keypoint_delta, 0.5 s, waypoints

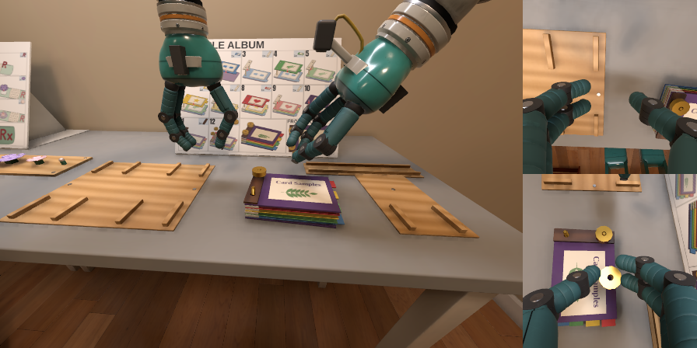R 60 99 255, -55 81 20, 12 -17 98, 17, tips 0 -18 145, 12 14 145, -12 18 147. L -103 103 300, 0 100 -1, 100 0 -7, 39, tips 0 29 145, 12 -28 147, -12 -28 147. Base. Head -3 30. Camera 188, 0 50 87, 100 0 0

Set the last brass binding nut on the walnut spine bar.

R422507466488490483474493454t500503499i500500500m500494498 L500500500505500499496500500t500500500i500500500m500500500 B500501500
